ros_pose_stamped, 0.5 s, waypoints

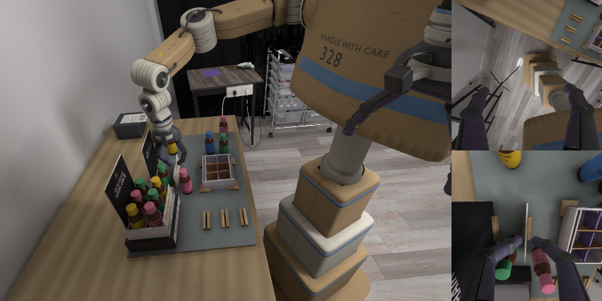R 470 -301 82, -4 2 -100, -92 40 4, 15, tips 0 -16 146, 0 15 147. L 242 192 376, 0 0 -100, 0 -100 0, 126, tips 0 75 146, 0 -74 147. Base. Camera 564 300 591, -34 -70 -63, -88 47 -4
right_pose: {position: {x: 0.4698, y: -0.3012, z: 0.0816}, orientation: {x: 0.548, y: -0.836, z: -0.017, w: 0.012}}
right_gripper: {position: 0.0146}
right_thumb: {thumb_x: 0.0000, thumb_y: -0.0159, thumb_z: 0.1456}
right_index: {index_x: 0.0000, index_y: 0.0153, index_z: 0.1465}
left_pose: {position: {x: 0.2420, y: 0.1919, z: 0.3757}, orientation: {x: -1.000, y: 0.000, z: 0.001, w: 0.000}}
left_gripper: {position: 0.1261}
left_thumb: {thumb_x: 0.0000, thumb_y: 0.0746, thumb_z: 0.1460}
left_index: {index_x: 0.0000, index_y: -0.0740, index_z: 0.1466}
base: {forward: 0.0000, left: 0.0000, turn_left: 0.000}

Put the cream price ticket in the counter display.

right_pose: {position: {x: 0.4698, y: -0.3012, z: 0.0616}, orientation: {x: 0.548, y: -0.836, z: -0.017, w: 0.012}}
right_gripper: {position: 0.0012}
right_thumb: {thumb_x: 0.0000, thumb_y: -0.0090, thumb_z: 0.1466}
right_index: {index_x: 0.0000, index_y: 0.0073, index_z: 0.1466}
left_pose: {position: {x: 0.2420, y: 0.1925, z: 0.3756}, orientation: {x: -1.000, y: 0.000, z: 0.001, w: 0.000}}
base: {forward: 0.0003, left: 0.0006, turn_left: 0.000}
